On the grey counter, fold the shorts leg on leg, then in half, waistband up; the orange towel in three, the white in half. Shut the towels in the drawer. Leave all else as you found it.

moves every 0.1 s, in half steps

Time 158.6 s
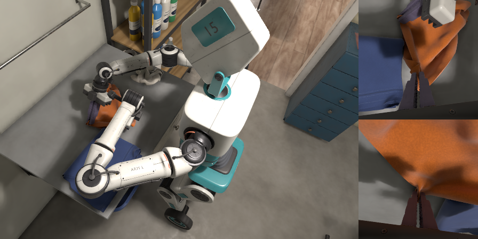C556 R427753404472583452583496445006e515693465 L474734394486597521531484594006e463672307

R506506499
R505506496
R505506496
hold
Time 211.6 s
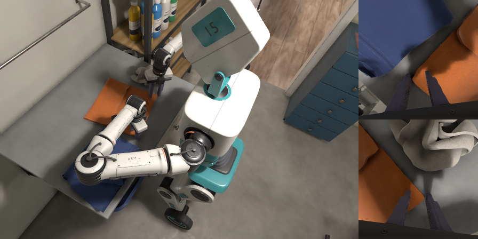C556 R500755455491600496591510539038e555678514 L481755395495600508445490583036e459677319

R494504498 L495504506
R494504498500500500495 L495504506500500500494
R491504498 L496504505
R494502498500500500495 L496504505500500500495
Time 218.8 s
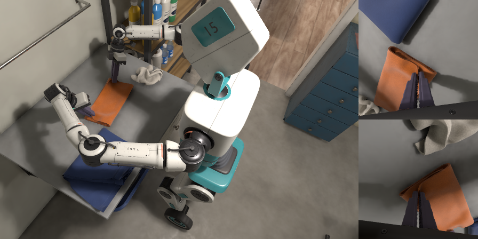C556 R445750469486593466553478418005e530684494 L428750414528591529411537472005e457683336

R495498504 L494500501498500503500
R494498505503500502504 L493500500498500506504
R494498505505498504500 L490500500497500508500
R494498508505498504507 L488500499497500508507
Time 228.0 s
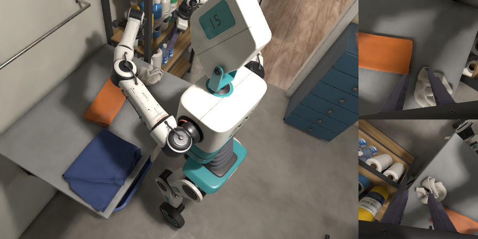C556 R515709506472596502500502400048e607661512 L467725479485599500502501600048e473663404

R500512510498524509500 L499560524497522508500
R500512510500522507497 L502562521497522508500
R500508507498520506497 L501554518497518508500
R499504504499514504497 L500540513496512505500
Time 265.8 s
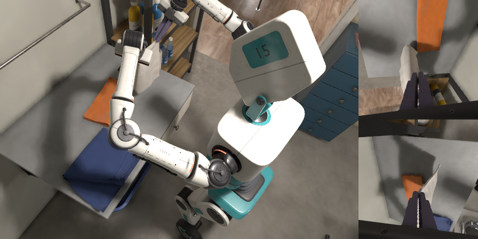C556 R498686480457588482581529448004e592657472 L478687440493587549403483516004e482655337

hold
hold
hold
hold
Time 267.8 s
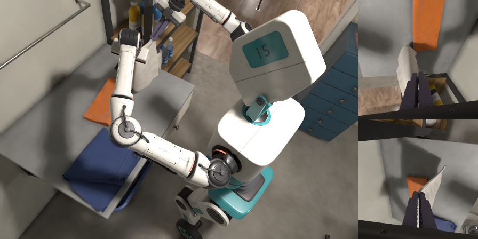C556 R493687485452586484579535450004e591658471 L473688445492586550403482514004e482656339

R472510524508498513500 L475510524503496502500
R476510519508500513500 L477512521503496502500
R480512520508500513500 L481514519503496502500e502502507
R484514518508498513500 L486514515503496502500
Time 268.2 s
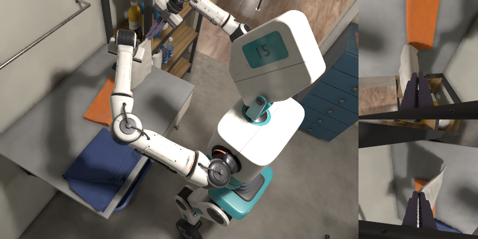C556 R488689489444582489576546454004e591661473 L468691449489585552403480512004e483657343

R490514513507498510500 L492512511504496501500
R496514505505498506500 L495516506503496500500
R499516502504498505500 L499518502501496498500
R503520500502498501500 L503520500501496498500
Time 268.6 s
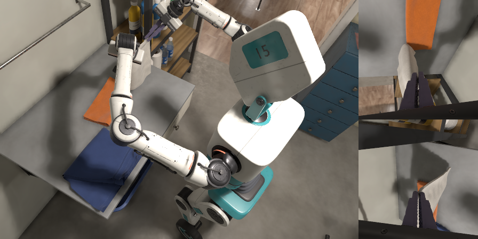C556 R487693490440579491574551457004e595665476 L467695450488584553402481509004e482659343

R507522500501496498500 L506522499501496498500
R508524499501496498500 L510524497500496497500
R511526498501496498500 L511524496498496496500
R514526498500496497500 L512526497
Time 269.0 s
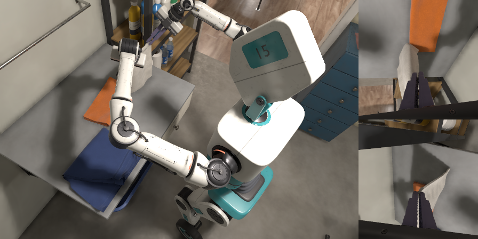C556 R489699490441580490576550459004e597668478 L470700450488584552402482506004e481660341

R514526495500496497500 L514528498500496497500
R514528495501494498500 L516528495500494497500
R515530496501494498500 L518530493500496497500
R519532494502492497500 L520532493498496496500
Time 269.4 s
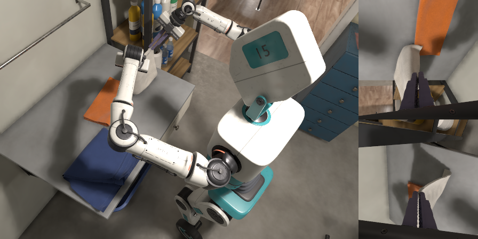C556 R493705489443581488579549463004e601671480 L473707449488585552401484503004e480663340

R523534492504490495500 L523534492496492495500
R527536490504488495500e527510510 L529536491496492495500
R532538491504488498500 L534538488499494494500
R534538488504488498500 L538540486499492494500
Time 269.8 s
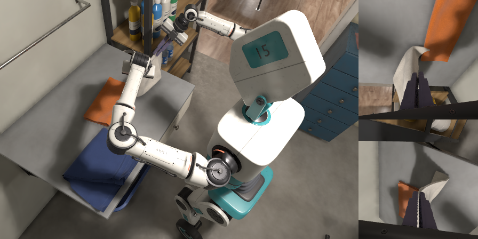C556 R499713487446583486583549471004e606674483 L480715446488586550401488498004e480665339

R537540487502488497500 L541542485496492495500
R536540489502490497500 L540540487496494495500
R534536491502492497500 L538536489498496496500
R527528490502492497500 L530528490500496497500
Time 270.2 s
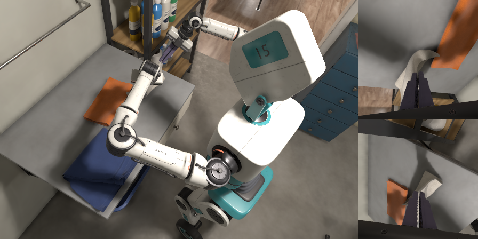C556 R507721485449584484585548479004e614678486 L489724444489587548401490494004e479667338

R520518493 L522520491500496497500
R511510496500496497500 L511510496
L503502500
L500500500
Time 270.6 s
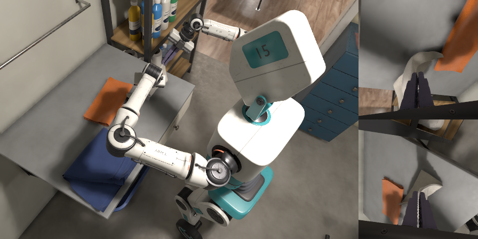C556 R509723484450585483586546481004e616679486 L491726443489587547401491493004e479668338

R500500500
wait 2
R504506498502500501500 L505506496500498500500
R512514494503496500500 L513512492500496497500
R518520489503494500500 L521518488500496497500e500498497
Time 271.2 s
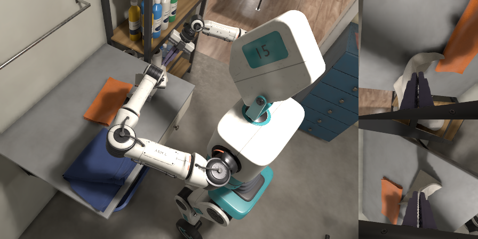C556 R510725483450585483587547482004e617680487 L492727442489587547401492492004e479668338

R522524487506492499500 L525524486500494497500
R528530486507490500500 L530528483500494497500
R529532484506488499500 L534532481498494496500
R530532483506488499500 L534532481498492496500
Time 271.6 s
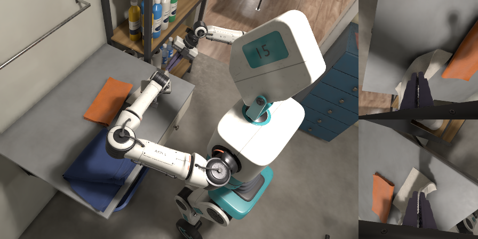C556 R516731480452586483588547491004e623682488 L499733439489588546401494487004e478669338

R529532481506488499500 L534530481498492496500
R529530481506488499500 L534528481498492496500
R530528483506488499500 L533526482498492496500
R530528483506490499500 L533526482498494496500
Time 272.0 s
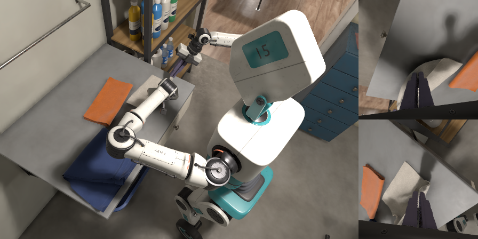C556 R522738476453587483588547501004e629685488 L506739435488589545402496482004e478671339

R529528484507490500500 L533526482497494498500
R529526484507490500500 L533526482498494499500
R529526484506490499500 L533524482500492497500e503504512
R529524484506490499500 L533522482498492496500e503502512
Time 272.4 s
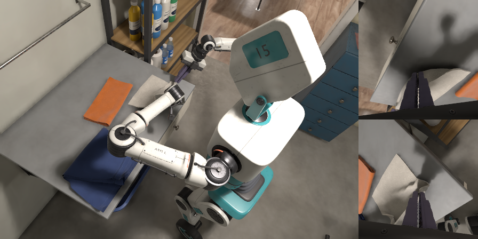C556 R529744473454588484588547510004e635687488 L514745431488589543403498477004e479673341

R529522484506492502500 L533520482497494498500
R529522484504492501500 L533522482498494499500
R528522486506490499500 L532520484500494497500
R525520486506492499500 L529518484500494497500
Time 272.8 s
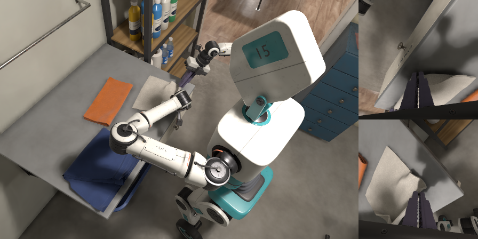C556 R535749469455588485586547518004e640688488 L521750427487590541404499472004e480675345

R524518488504494501500e524494498 L525516486498494499500
R520512490503494500500e521496498 L520512490498496499500
R512508494503496500500e508500499 L513508492498496499500
R505506496 L508504496
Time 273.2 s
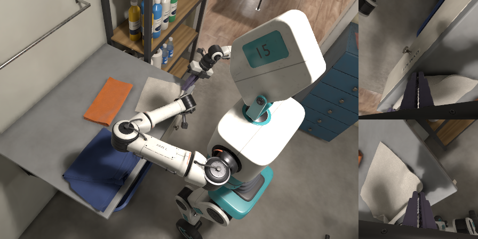C556 R540752467455588486585547523004e644688487 L526752425487591540405500469004e480676348

R503502500500498500500
hold
hold
hold
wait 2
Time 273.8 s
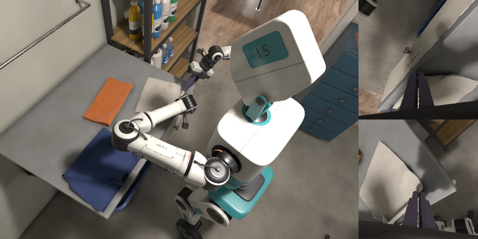C556 R540752467455588486585547524004e644688487 L526752425487591540405500469004e481676348

L497500500
hold
hold
hold
L506500499
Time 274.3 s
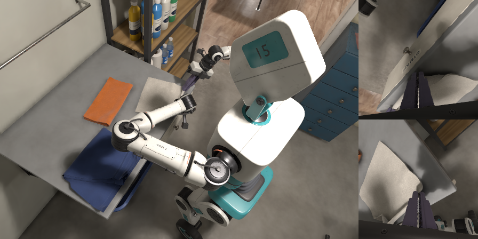C556 R540752467455588486585547524004e644688487 L526752425487591540405500469004e480676348

R500500500502498501500 L510500497
R502500501503494500500 L512500497498500499500
R503500502503494500500 L517500497
R500500503503494500500 L520502497497500498500
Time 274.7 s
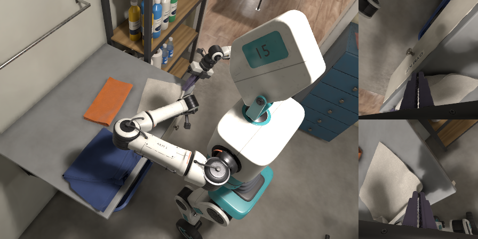C556 R540752467456588486584547528004e645688487 L529753424487591539405500469004e481677349

R502502504501492498500 L524502495497500498500
R502500504501492498500 L522500497497500498500
R502500501503492500500 L524502498497500498500
R502500501503492500500 L524502498496500499500
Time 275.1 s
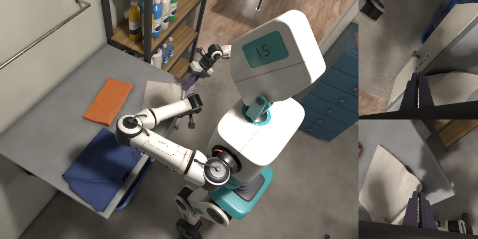C556 R541752468457589484582546534004e644688487 L534753423489592537405501469004e483677353

R502502501501494498500 L525504496494500498500
R502502501501494498500 L524504498
R502500501502494497503 L518504499496500499510
R505500504504494495500 L511502498496500499504
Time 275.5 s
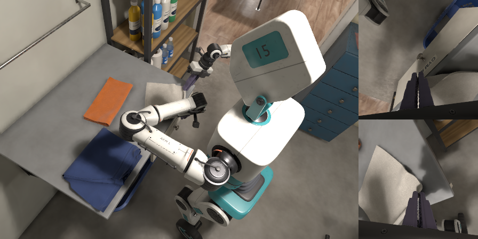C556 R541752468460590483582543538004e643688487 L539754423490594533405500470004e485677358

R506502505505492494507 L504500498498498499509
R508504506504492491500 L501500498
R510504507506494489513 L503502500500500500516
R511504506506496489500
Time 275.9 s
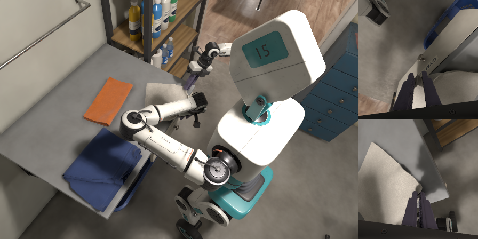C556 R543753470467593485582536544016e640687488 L539754423490594533405500469020e485677359

R511504506506496489515 L501500498500500500504
R511504506507498488500
R509504504508498486504 L500500497500500500505
R511504506507500483500 L499500494
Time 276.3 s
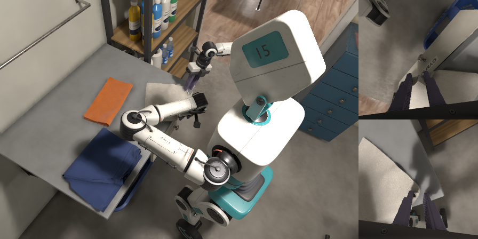C556 R545754471477597490584525547025e636686488 L539754422490594533405500469029e485677359

R510502507506500485500 L500500493
R510502507505500486500 L500500493500502500500e500492497
R511502506506500489500 L500498490500504500504
R511502506504500491500 L498496486497504500500
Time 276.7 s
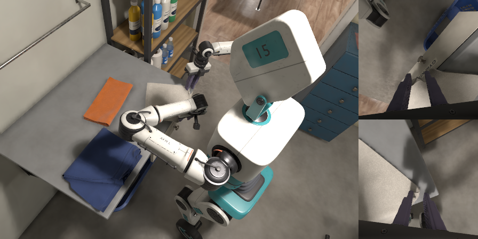C556 R548754472486599494586515548025e632684488 L540754420490594533404500471033e485676357

R509502504504500491500 L497494483497504500500
R511502506504500491500 L497492483499504502500
R511502506503500492500 L497492483499504502503
R511500506503500492500 L495488484496506502500
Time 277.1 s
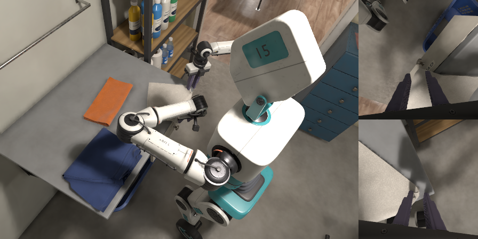C556 R550754473492600496587509548025e629684488 L539752416490594531403499474036e484675355

R511500506504500491500 L493484482496508502500
R511498506504500491500 L492480484499508502500
R511494506503502492504 L490476487499508502503
R508490506501506496500 L488472486496510502500
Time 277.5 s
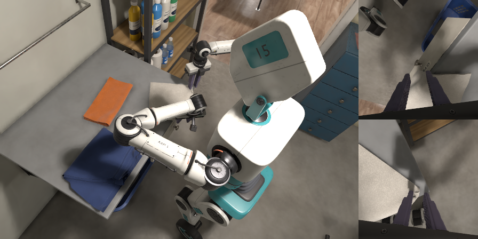C556 R552753475498600499588502547025e627683488 L537747413491595530402497481039e482672351

R501484506501510498510 L485468486496510502500
R494466505499518502500 L481462489498510503500
R488450506496524505511 L476460489498510503504
R484438508497524508500 L472458491498510503500
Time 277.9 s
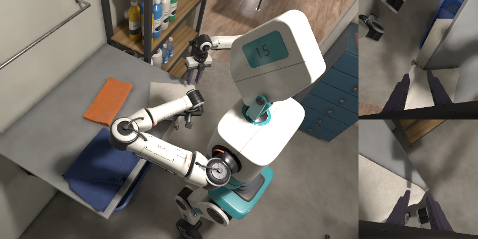C556 R550745476496600498594505534039e628680488 L532738410491595529401494489043e480667344

R481434509497522508500 L472460494498510503500
R482444507496518505500 L476466495496506502500
R488460503498512503500 L482476497497504500500
R493478502499506502500 L490488500
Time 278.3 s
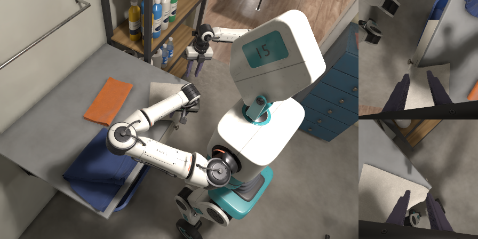C556 R547734477491600497597509522039e627676488 L528732409492596528400493494043e479664338

R497494500500502500503
L500500500
R500502500
hold
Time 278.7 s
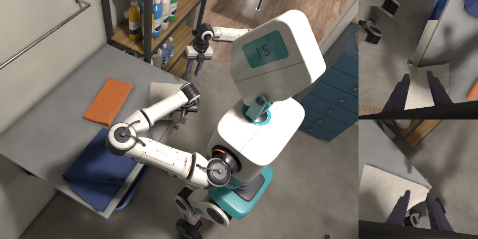C556 R547734477492600497597509522042e627676488 L527732409492596528400493494043e479664337

hold
hold
hold
hold
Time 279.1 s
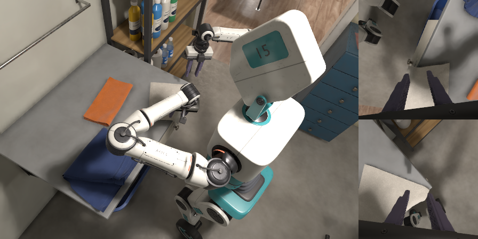C556 R547734477492600497597509522042e627676488 L527732409492596528400493494043e479664338

hold
B503500500
B514500500
B530500500
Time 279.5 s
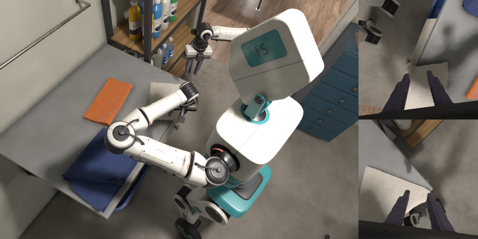C556 R544733480491600497597509522042e625676489 L525731411491595528400493494043e478664339

B542500500
B545500500
B539500500
B525500500
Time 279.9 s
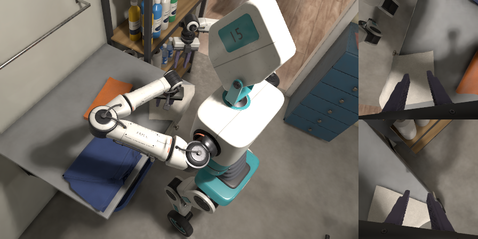C556 R530734492492600497597509522042e611676502 L511732424492596528400493494043e464664351

B509500500
hold
hold
hold
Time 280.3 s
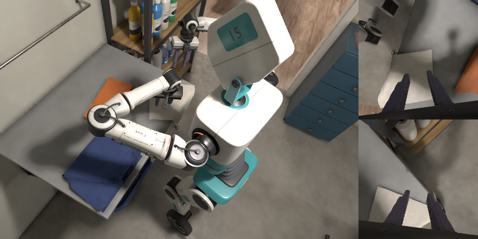C556 R530734492492600497597509522042e610676503 L510732424492596528400493494043e462664353

hold
hold
R492502494498506499500 L498504499500496500500
R483506490497514498500 L494508498500490497503
